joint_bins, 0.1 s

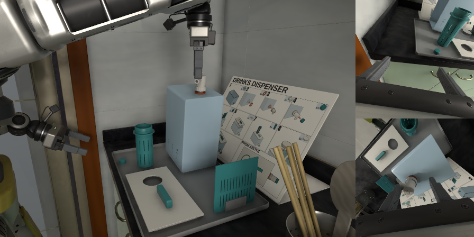R joints 110 26 -98 73 -73 97 -94, 517 -146 1134, -1 -1 -100, 64 77 -1, 66. L joints -58 4 -2 139 39 -24 -44, 261 152 880, 83 -32 -45, -36 -93 0, 110. Torso joints 459. Base. Camera 59 -656 1205, 58 76 -29, 80 -60 -1

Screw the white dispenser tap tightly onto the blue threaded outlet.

127 127 128 126 127 127 123 59 129 127 128 128 127 126 128 255 128 128 128 128
